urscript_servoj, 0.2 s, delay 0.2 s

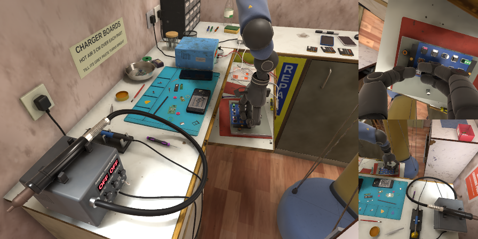R joints 77 54 -120 123 -57 -31 -104, 497 -307 791, 5 -1 -100, -25 -97 0, 6, tips 0 -16 159, 15 8 158, -15 16 160. Torso joints 852. Base. Camera 943 228 1382, -21 -72 -66, -95 31 -4
servoj([1.3427, 0.9495, -2.0894, 2.1396, -1.0010, -0.5340, -1.8076])
rq_move(246)
set_thumb([0.000, -0.016, 0.159])
set_index([0.015, 0.008, 0.158])
set_middle([-0.015, 0.016, 0.160])
set_torso([0.852])
set_base([0.000, 0.000, 0.0000])

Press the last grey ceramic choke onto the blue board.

servoj([1.3888, 0.9101, -2.0786, 2.1125, -1.0828, -0.4145, -1.9031])
rq_move(235)
set_thumb([0.000, -0.019, 0.159])
set_index([0.015, 0.016, 0.160])
set_middle([-0.015, 0.017, 0.160])
set_base([0.000, 0.000, 0.0003])
